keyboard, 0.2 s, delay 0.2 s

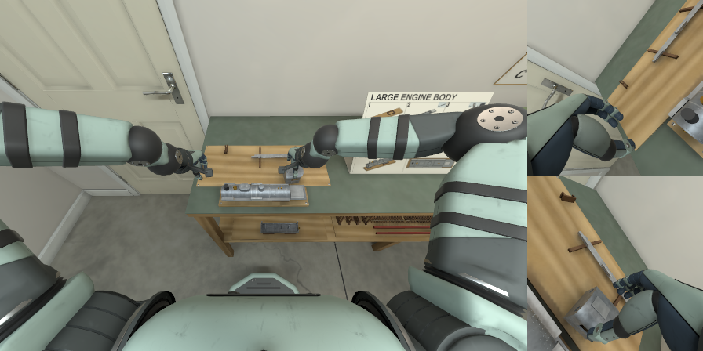R 106 521 398, 0 100 0, -14 0 99, 68, tips 12 1 105, 17 83 106, 4 81 106, -10 83 102. L -202 470 341, -1 100 -1, 1 -1 -100, 30, tips 12 -18 105, 20 -61 105, 5 -60 105, -8 -34 55. Base. Head 0 55. Camera 1454, 0 82 57, 100 0 0

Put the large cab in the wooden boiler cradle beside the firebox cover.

R> d1 f9 z2 thumb 0 -7 -1 index 0 3 -1
